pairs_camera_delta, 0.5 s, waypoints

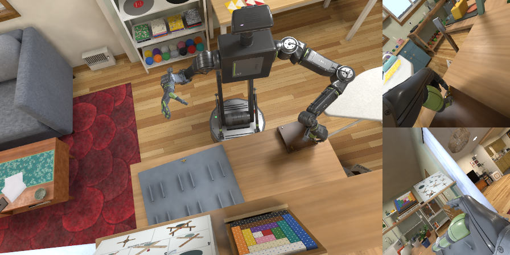R -70 -97 1172, 68 66 -31, -71 52 -47, 96, tips 15 -12 123, 21 106 124, 4 106 125, -13 107 122, -28 104 102. L 707 73 1310, 14 40 90, -93 -26 26, 8, tips 15 -30 124, 15 -63 125, 7 -44 74, -10 -40 66, -21 -39 60. Base. Camera 2226, -14 -40 -91

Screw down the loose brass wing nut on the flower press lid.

R: position x=+0 y=-1 z=+0 rotation rx=+0.0 ry=+0.1 rz=+0.0 | L: position x=+0 y=-1 z=+1 rotation rx=+8.2 ry=+24.3 rz=+54.1 grip=-8 thumb thumb_x=+3 thumb_y=-27 thumb_z=-10 index index_x=+5 index_y=+27 index_z=-11 middle middle_x=+0 middle_y=+0 middle_z=-3 ring ring_x=+0 ring_y=+0 ring_z=-3 little little_x=+1 little_y=+0 little_z=-3 | base forward=+0 left=+0 turn_left=+0.0
